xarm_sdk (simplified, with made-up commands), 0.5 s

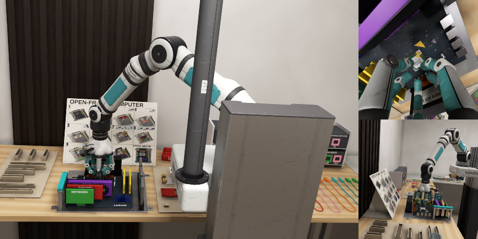R 465 459 64, 1 -1 -100, 100 0 1, 37, tips 0 -28 147, 20 -6 146, 16 21 146, -15 20 147, -20 -7 146. Base. Camera -950 377 805, 93 -15 -33, -12 -99 9
arm.set_servo_cartesian([465.4, 458.9, 63.7, 179.7, 0.4, 90.1])
arm.set_gripper_position(199)
arm.move_thumb(0.0, -27.8, 146.7)
arm.move_index(20.0, -6.1, 146.5)
arm.move_middle(15.6, 21.1, 146.2)
arm.move_ring(-15.0, 20.4, 146.6)
arm.move_little(-20.0, -6.6, 146.5)
base.move(0.0, 0.0, 0.0)

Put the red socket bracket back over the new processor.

arm.set_servo_cartesian([465.1, 455.0, 105.4, 179.7, 0.4, 90.1])
arm.set_gripper_position(289)
arm.move_thumb(0.0, -39.0, 146.7)
arm.move_index(13.7, -3.9, 146.6)
arm.move_middle(20.7, 27.5, 146.2)
arm.move_ring(-19.0, 26.6, 145.4)
arm.move_little(-14.6, -4.5, 146.5)
base.move(0.2, 0.1, 0.0)
